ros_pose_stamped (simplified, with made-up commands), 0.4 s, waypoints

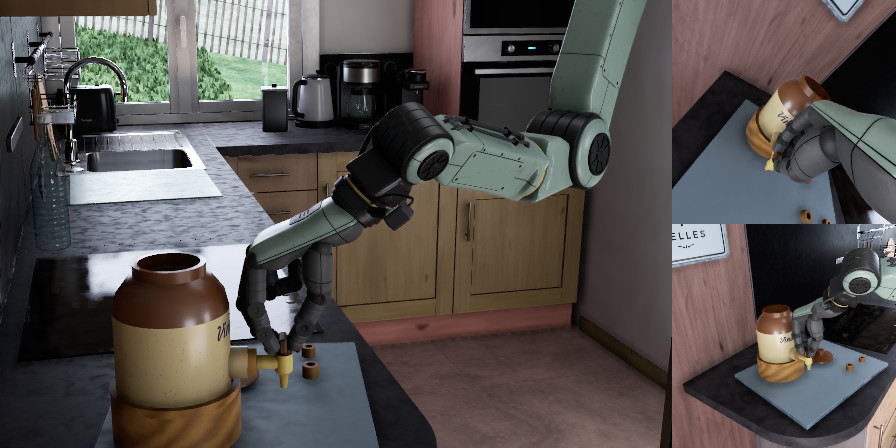R 546 406 130, 9 0 -100, 100 1 9, 5, tips 18 43 148, 31 67 150, 8 69 151, -13 51 67. Camera 440 1354 514, 5 -97 -26, -100 -5 0
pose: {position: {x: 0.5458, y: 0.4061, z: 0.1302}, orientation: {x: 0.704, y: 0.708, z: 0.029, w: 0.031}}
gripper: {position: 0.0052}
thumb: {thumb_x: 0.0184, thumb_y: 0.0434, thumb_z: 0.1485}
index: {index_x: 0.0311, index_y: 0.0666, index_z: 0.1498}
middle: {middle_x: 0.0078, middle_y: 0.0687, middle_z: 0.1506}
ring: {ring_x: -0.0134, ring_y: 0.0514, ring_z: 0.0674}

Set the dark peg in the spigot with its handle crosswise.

pose: {position: {x: 0.5458, y: 0.4056, z: 0.1294}, orientation: {x: 0.705, y: 0.708, z: 0.028, w: 0.032}}
gripper: {position: 0.0180}
thumb: {thumb_x: 0.0182, thumb_y: 0.0354, thumb_z: 0.1482}
index: {index_x: 0.0312, index_y: 0.0757, index_z: 0.1497}
middle: {middle_x: 0.0074, middle_y: 0.0771, middle_z: 0.1497}
ring: {ring_x: -0.0134, ring_y: 0.0504, ring_z: 0.0704}
